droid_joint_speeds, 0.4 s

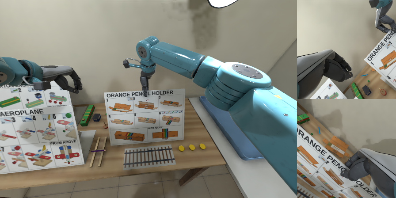R joints 103 -5 -84 50 81 -89 48, 564 41 250, -40 -5 -91, 91 11 -41, 0, tips 15 39 124, 20 52 125, 4 53 125. L joints 54 68 -18 132 60 -87 43, 479 314 332, 26 -2 -97, -97 5 -26, 2, tips 15 -38 124, 21 -56 126, 4 -56 125. Torso joints 286. Base. Head 3 41. Camera 161 4 569, 75 4 -66, 5 -100 0

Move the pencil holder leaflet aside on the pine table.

[0.00, 0.03, 0.00, 0.07, 0.00, -0.01, 0.04, 0.99, 0.005, 0.036, -0.023, -0.002, -0.025, -0.016, 0.002, -0.014, -0.008, 0.00, 0.00, 0.00, 0.00, 0.00, 0.00, 0.00, 0.97, 0.000, 0.000, 0.000, 0.000, 0.000, 0.000, 0.000, 0.000, 0.000, 0.000, 0.000, 0.000, 0.000, 0.00, 0.00]
